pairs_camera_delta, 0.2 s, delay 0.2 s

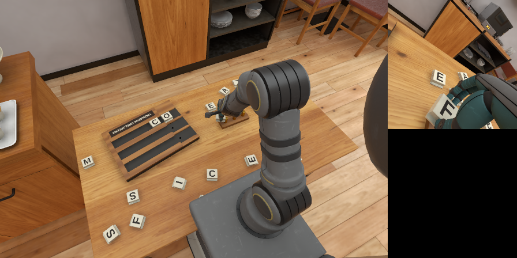R 115 -60 901, 0 55 83, 3 -83 55, 31, tips 13 16 104, 20 60 105, 5 60 105. Base. Camera 794, 0 -55 -84

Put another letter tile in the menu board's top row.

position x=-114 y=-25 z=+16 rotation rx=+0.3 ry=-11.7 rz=-17.0 grip=-15 thumb thumb_x=+1 thumb_y=+16 thumb_z=-3 index index_x=-1 index_y=-8 index_z=-2 middle middle_x=-1 middle_y=-9 middle_z=-3 | base forward=+0 left=+0 turn_left=+0.0
